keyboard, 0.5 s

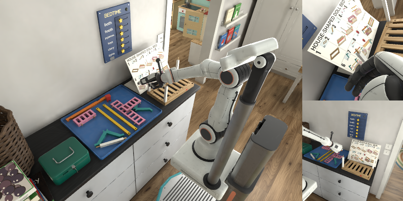R -48 851 1140, -86 49 13, 37 42 83, 24, tips 22 44 177, 34 90 178, 9 89 178, -14 57 94, -31 55 84. Base. Camera 1086, 1 67 75, 100 -2 0

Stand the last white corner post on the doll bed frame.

> a43 f20 s53 i19 q21 l7
